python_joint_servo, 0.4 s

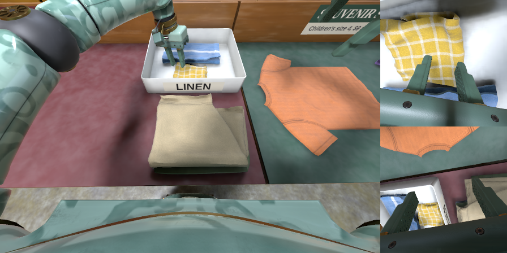R joints 132 58 -81 112 157 -136 17, 476 -281 275, 19 0 -98, -98 -1 -19, 80. L joints 107 7 -91 49 132 -102 48, 662 50 76, -1 -17 -99, 41 90 -16, 36. Torso joints 192. Base. Head 0 62. Camera 198 0 405, 47 0 -88, 0 -100 0
right.servo_j([2.298, 1.021, -1.417, 1.952, 2.742, -2.377, 0.300])
right.gripper.move(0.080)
left.servo_j([1.872, 0.129, -1.593, 0.847, 2.298, -1.781, 0.842])
left.gripper.move(0.036)
torso.move(0.192)
base.move(0.000, 0.000, 0.000)
head.move(0.001, 1.083)

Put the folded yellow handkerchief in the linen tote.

right.gripper.move(0.081)
left.servo_j([1.873, 0.155, -1.624, 0.882, 2.303, -1.723, 1.098])
